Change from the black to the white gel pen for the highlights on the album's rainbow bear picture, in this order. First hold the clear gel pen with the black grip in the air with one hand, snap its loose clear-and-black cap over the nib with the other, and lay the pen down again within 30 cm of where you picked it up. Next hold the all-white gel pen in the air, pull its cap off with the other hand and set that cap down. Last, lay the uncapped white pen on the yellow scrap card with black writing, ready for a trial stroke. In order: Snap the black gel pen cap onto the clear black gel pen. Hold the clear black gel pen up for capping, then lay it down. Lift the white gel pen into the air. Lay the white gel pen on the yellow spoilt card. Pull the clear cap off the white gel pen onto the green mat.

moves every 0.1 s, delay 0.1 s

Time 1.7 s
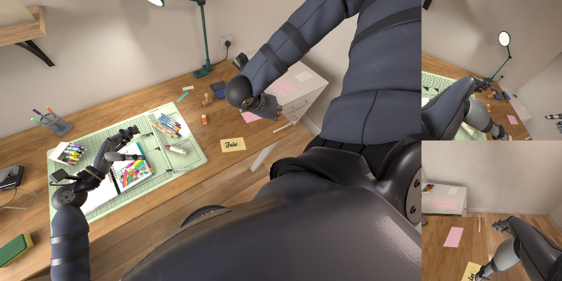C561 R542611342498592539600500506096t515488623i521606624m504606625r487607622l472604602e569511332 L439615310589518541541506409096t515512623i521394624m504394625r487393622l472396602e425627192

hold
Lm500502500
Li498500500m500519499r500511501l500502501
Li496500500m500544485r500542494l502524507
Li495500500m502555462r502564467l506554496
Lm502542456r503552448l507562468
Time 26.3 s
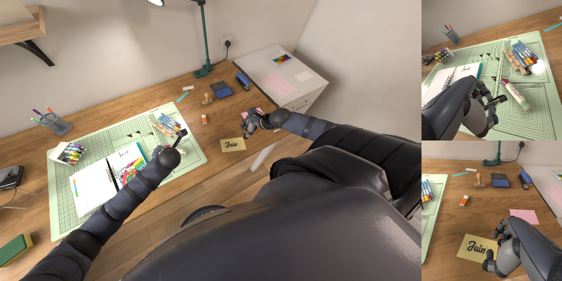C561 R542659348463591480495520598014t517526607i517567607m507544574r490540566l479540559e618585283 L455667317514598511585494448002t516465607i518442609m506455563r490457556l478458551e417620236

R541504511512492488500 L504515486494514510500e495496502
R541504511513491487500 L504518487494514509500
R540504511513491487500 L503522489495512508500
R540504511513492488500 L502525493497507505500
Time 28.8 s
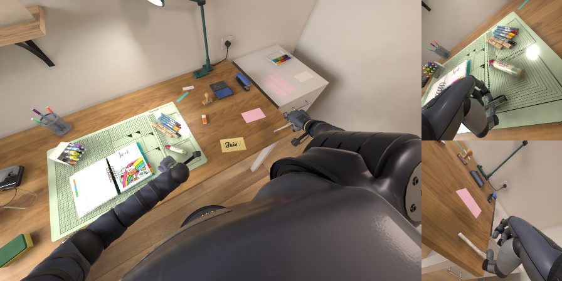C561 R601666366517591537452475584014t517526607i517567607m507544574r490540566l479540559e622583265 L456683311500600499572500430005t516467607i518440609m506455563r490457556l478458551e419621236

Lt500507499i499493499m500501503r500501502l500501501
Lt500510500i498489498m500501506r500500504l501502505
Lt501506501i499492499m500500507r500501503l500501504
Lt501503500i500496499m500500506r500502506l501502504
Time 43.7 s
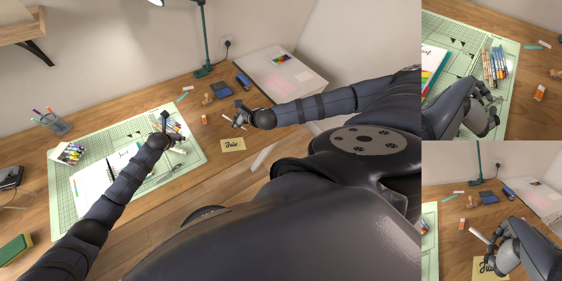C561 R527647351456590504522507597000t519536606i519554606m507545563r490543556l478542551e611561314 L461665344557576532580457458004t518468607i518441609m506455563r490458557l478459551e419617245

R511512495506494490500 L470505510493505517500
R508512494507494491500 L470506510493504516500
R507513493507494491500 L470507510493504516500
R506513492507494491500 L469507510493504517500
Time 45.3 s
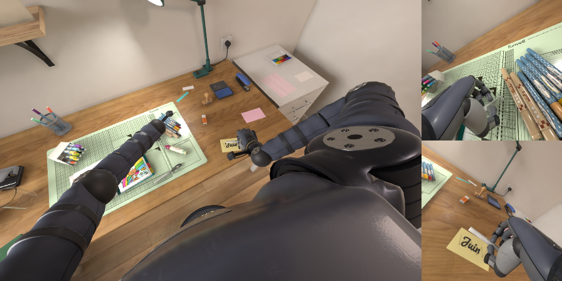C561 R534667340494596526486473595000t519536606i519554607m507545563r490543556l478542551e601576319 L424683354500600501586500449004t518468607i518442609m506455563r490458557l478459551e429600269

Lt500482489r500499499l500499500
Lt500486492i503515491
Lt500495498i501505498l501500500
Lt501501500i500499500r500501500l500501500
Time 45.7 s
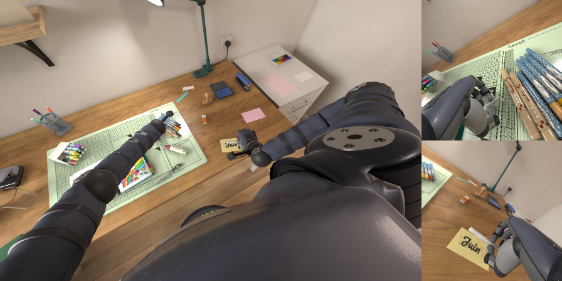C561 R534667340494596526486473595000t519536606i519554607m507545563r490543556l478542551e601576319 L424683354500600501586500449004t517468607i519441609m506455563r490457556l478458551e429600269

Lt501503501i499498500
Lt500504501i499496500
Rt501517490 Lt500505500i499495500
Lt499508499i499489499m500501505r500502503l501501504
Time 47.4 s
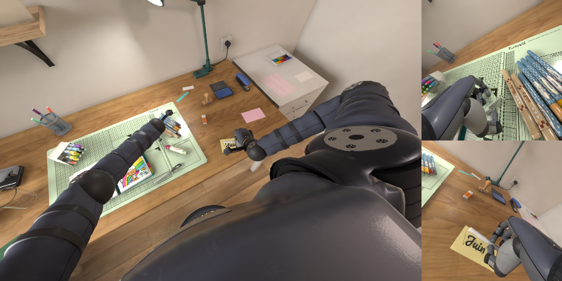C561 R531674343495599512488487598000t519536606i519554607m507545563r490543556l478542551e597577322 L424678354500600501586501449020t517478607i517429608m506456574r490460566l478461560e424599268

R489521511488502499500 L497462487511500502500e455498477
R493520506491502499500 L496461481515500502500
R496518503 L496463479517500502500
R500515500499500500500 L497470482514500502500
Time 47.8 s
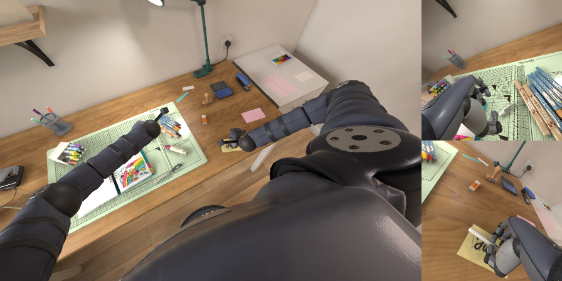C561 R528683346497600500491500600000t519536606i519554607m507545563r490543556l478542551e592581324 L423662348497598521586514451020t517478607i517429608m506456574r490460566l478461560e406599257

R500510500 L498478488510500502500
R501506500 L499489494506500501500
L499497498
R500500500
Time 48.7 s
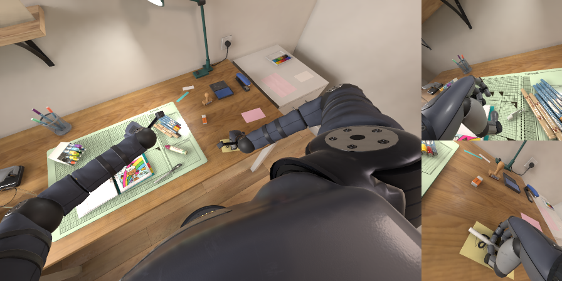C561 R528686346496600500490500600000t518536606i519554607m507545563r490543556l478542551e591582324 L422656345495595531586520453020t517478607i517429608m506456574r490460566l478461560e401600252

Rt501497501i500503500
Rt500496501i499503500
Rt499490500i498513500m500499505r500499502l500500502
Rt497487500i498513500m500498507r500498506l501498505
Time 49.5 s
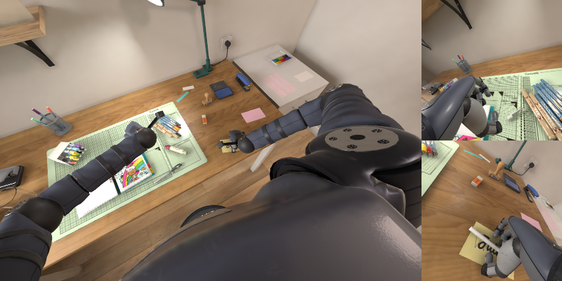C561 R528686346496600500490500600021t517521606i517570607m506543572r490541561l478540556e591582324 L422656345495595531586520452020t517478607i517429608m506456574r490460566l478461560e401600252

Rl500500502
Rr500500502
Rr500501501
Rr500501501
R500499500l501500500
R500491500
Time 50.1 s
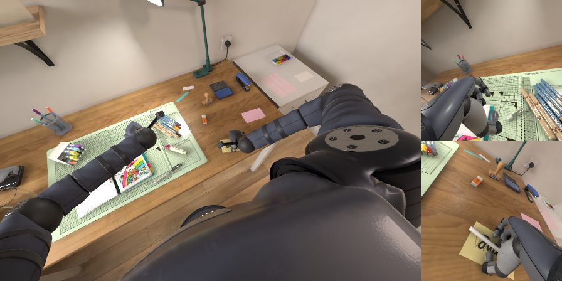C561 R528686346496600500490500600019t517523607i517570607m506543574r490540566l478539559e591582324 L422656345495595531586520452020t517478607i517429608m506456574r490460566l478461560e401600252

R500482499
R502473496502500500500
R505467493505500501500e515484496
R509463487510501502500e518485492
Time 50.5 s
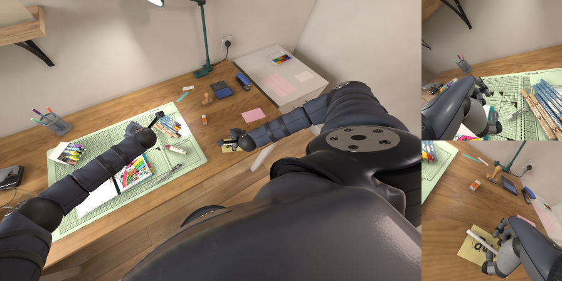C561 R528677345496600502490498600019t517523607i517570607m506543574r490540566l479539559e596577323 L422656345495595531586520452020t517478607i517429608m506456574r490460566l478461560e401600252

R512462482513501502500e519488488
R513463480514500502500e518490487
R512466481514500502500
R509473484512501502500
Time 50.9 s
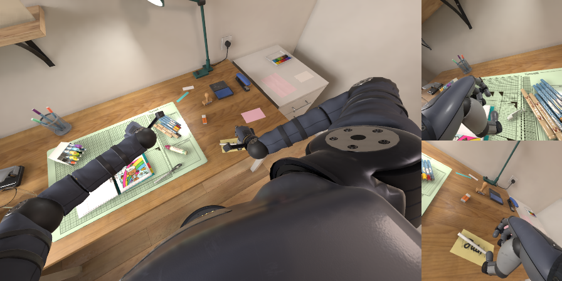C561 R533661338493598520491479597019t517523607i517571607m506543574r490540566l479539559e603572318 L422656345495595531586520452020t517478607i517429608m506456574r490460566l478461560e401600252

R506481489508501502500
R503491494504500501500
R501497498
hold
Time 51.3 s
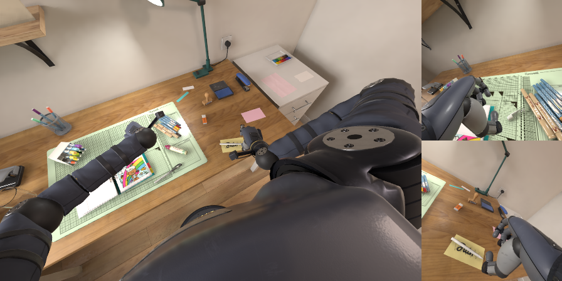C561 R535654335492595530492470595019t517523607i517571607m506543574r490540566l479539559e605572316 L422656345495595531586520452020t517478607i517429608m506456574r490460566l478461560e401600252

hold
hold
hold
hold
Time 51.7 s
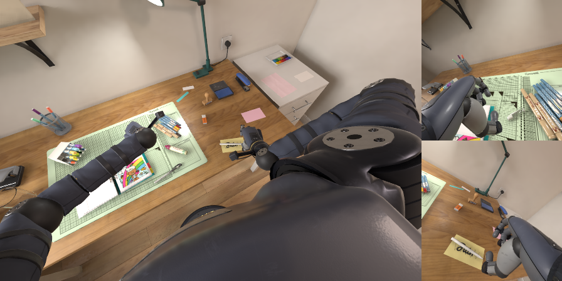C561 R535654335492595530492470595019t517523607i517571607m506543574r490540566l479539559e605572316 L422656345495595531586520452020t517478607i517429608m506456574r490460566l478461560e401600252

hold
hold
R500500500
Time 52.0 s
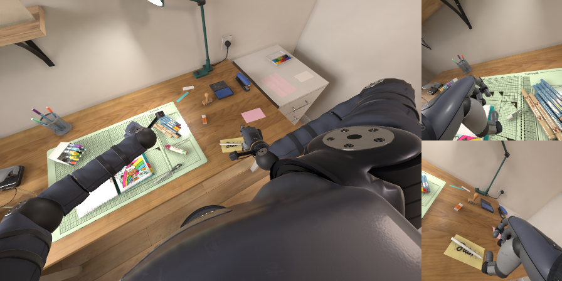C561 R535654335492595530492470595019t517523607i517571607m506543574r490540566l479539559e605572316 L422656345495595531586520452020t517478607i517429608m506456574r490460566l478461560e401600252

done
